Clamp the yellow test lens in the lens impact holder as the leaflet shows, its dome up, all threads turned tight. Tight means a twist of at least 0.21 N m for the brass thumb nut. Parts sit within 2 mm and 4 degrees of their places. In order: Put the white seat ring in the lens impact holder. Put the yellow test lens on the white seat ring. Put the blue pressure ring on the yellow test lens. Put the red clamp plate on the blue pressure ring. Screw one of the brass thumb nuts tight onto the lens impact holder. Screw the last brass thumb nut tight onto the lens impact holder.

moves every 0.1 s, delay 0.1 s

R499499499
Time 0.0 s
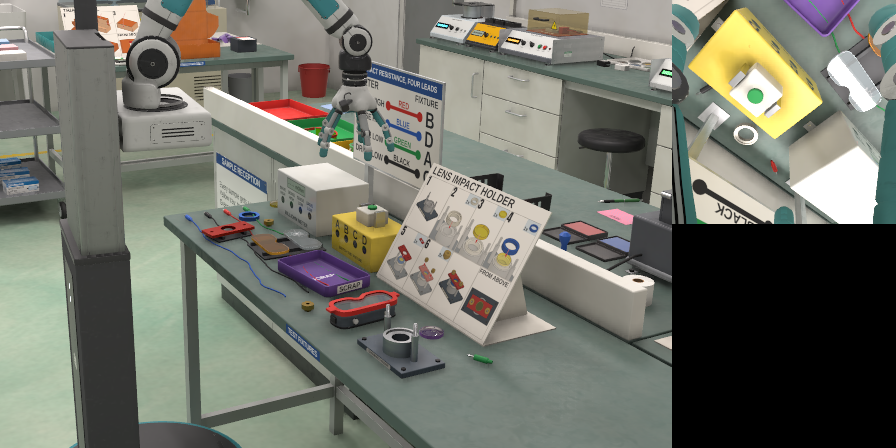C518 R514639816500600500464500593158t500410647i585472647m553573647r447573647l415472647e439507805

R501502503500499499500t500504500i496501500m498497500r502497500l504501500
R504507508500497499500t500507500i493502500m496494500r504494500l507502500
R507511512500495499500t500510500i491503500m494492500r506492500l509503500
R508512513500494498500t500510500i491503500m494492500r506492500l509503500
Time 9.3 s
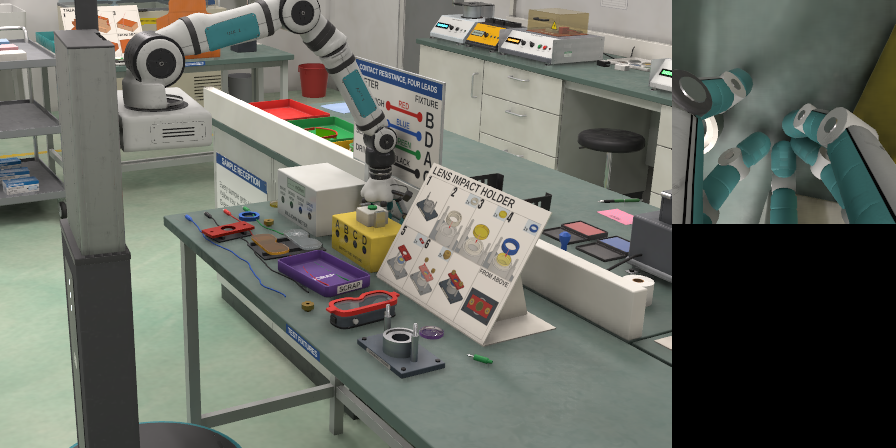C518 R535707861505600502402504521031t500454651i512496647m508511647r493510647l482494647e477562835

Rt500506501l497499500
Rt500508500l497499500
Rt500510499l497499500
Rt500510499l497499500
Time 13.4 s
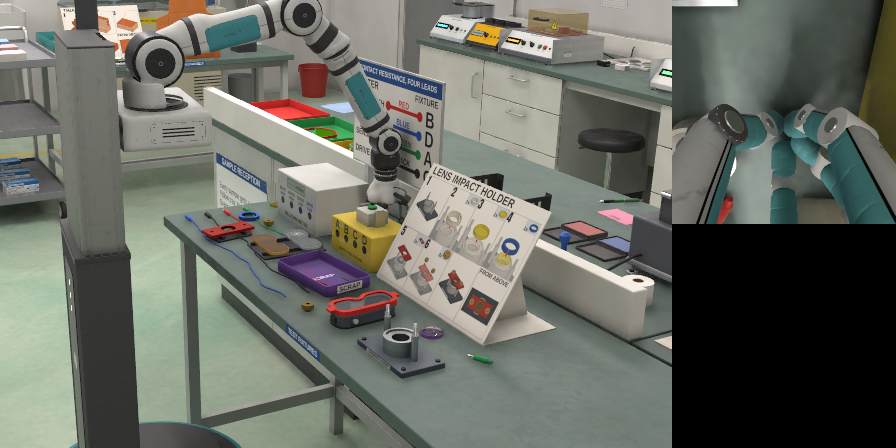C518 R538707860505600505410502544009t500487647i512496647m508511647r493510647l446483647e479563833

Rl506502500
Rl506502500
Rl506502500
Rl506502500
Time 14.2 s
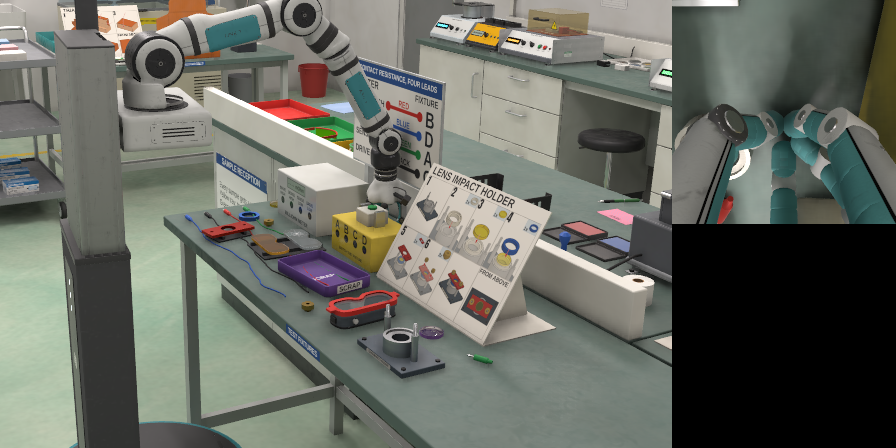C518 R538707860505600505410502544009t500487647i512496647m508511647r493510647l459487648e479563833

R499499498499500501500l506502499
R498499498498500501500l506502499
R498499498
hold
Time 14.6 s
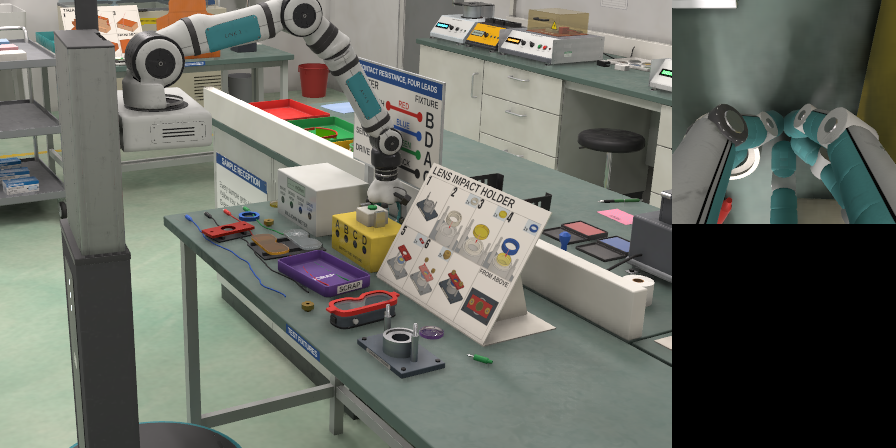C518 R538707859504600503410502544009t500487647i512496647m508511647r493510647l467489647e479563833

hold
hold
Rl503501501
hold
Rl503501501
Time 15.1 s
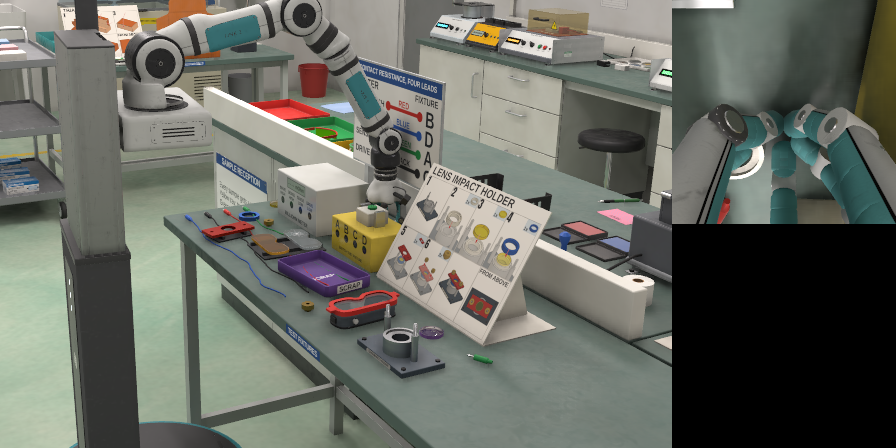C518 R538707859504600503410502544009t500487647i512496647m508511647r493510647l470490648e479563833

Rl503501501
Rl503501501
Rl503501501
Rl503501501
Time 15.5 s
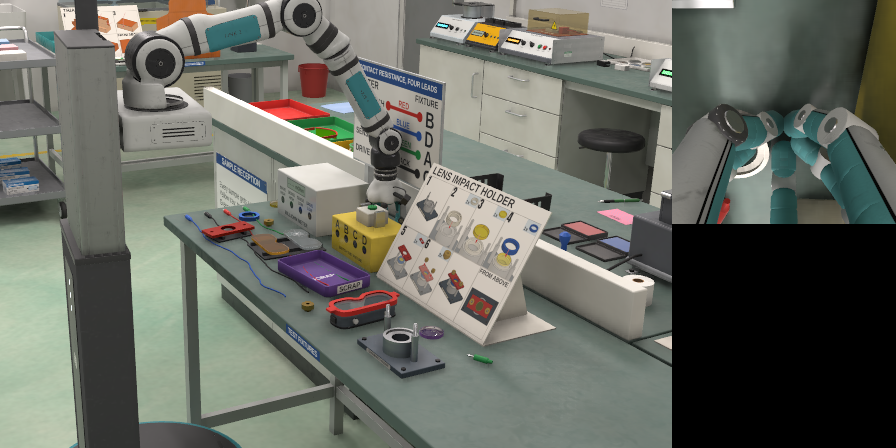C518 R538707859504600503410502544009t500487647i512496647m508511647r493510647l472491649e479563833

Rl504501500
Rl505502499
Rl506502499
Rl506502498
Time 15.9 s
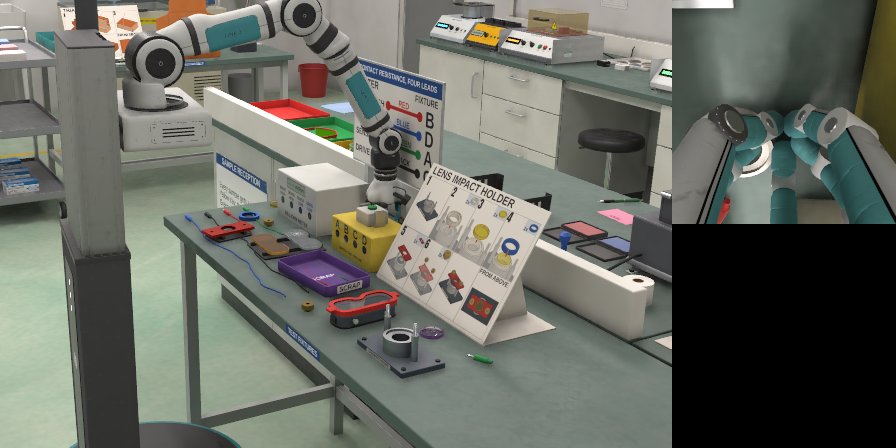C518 R538707859504600503410502544009t500487647i512496647m508511647r493510647l477493649e479563833

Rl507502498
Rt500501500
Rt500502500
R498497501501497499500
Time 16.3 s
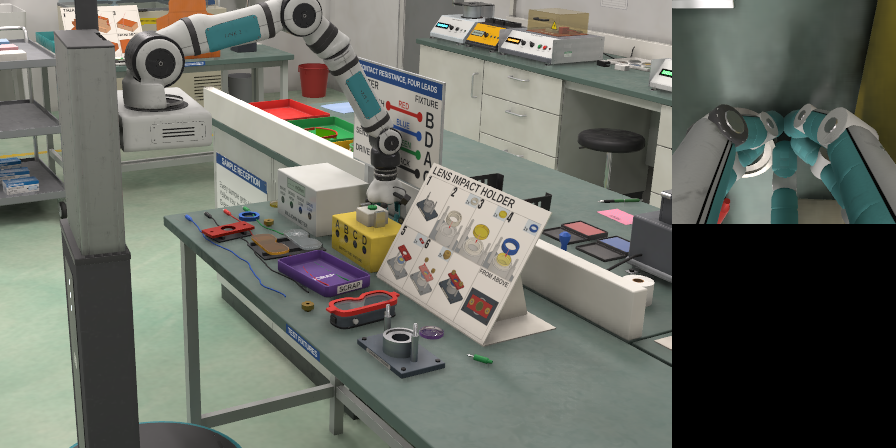C518 R538707859504600503410502544009t500487647i512496647m508511647r493510647l478493649e479563833

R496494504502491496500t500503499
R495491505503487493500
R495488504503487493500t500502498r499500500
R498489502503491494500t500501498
